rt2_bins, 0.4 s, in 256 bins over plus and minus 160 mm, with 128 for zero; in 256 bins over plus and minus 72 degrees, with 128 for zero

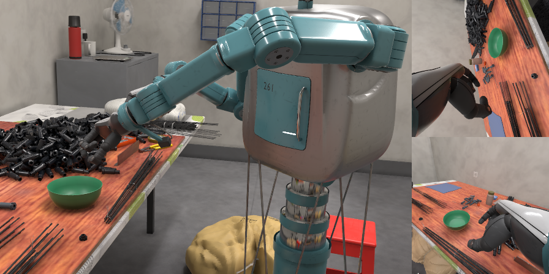R 360 -391 204, 38 43 -82, 84 -54 11, 31, tips 15 15 125, 15 78 125, 7 43 75. L 646 -99 204, 71 -3 -70, 5 100 0, 17, tips 17 -25 106, 17 -70 108, 6 -44 75. Camera 1037 902 553, -57 -78 -26, -81 58 4

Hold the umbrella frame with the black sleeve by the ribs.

0 97 100 136 143 128 114 173 128 128 128 128 128 128 128 128 128 134 116 127 128 128 128 208 128 128 128 128 128 128 128 128 128
